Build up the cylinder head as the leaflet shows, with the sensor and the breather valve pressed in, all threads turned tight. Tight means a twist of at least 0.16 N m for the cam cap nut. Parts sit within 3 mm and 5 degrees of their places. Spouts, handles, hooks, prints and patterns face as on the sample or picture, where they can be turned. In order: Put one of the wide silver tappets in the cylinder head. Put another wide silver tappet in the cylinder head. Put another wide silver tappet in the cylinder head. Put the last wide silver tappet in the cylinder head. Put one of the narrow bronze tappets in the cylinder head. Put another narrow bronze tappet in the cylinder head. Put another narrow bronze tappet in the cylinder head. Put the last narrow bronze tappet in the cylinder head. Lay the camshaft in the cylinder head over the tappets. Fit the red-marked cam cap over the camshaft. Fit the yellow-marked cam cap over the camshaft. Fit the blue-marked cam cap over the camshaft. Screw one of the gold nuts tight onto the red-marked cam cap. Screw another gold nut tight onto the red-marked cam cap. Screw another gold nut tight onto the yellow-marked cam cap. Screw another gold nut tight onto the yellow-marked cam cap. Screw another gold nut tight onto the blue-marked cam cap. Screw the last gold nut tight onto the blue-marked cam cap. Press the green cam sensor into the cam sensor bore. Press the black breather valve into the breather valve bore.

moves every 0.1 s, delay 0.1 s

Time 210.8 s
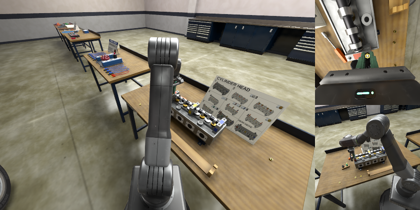C541 R529629430500600500405500469013e504531350

R500499499500554500500
R500499499500554500500
R500499499500555500500
R500499499500555501500
R500499499500555501500
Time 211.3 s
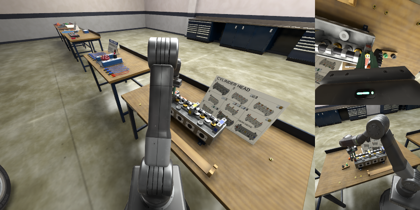C541 R529629430500600500425500567013e504531350

R500499499500555500500
R500499499500554500500
R500499499500554500500
R500499499500555500500
R500499499500555500500
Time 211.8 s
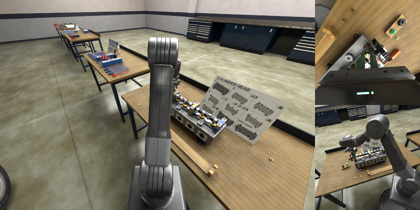C541 R529629430500600500520500598013e504531350

R500499499500554500500
R500499499500554500500
R500499499500555500500
R500499499500551500500
R500499498500544500500
